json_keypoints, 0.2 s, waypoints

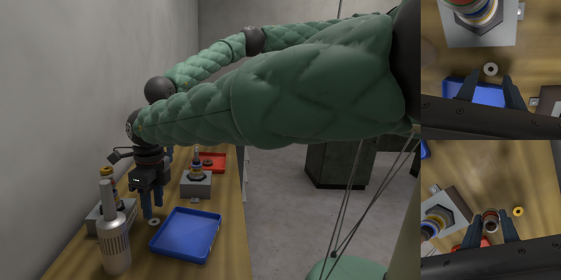R 775 341 96, 0 0 -100, 100 3 0, 30. L 706 521 48, 0 1 -100, 3 -100 -1, 42. Camera 402 959 414, 31 -89 -34, -94 -34 1
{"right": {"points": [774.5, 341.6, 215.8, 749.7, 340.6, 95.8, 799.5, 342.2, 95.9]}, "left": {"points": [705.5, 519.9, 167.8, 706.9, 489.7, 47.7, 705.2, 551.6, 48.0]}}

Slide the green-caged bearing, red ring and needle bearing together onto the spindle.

{"right": {"points": [765.4, 338.2, 265.8, 745.2, 337.6, 145.9, 785.1, 338.7, 145.8]}, "left": {"points": [706.2, 520.0, 167.5, 707.0, 490.1, 47.2, 705.1, 552.0, 47.8]}}
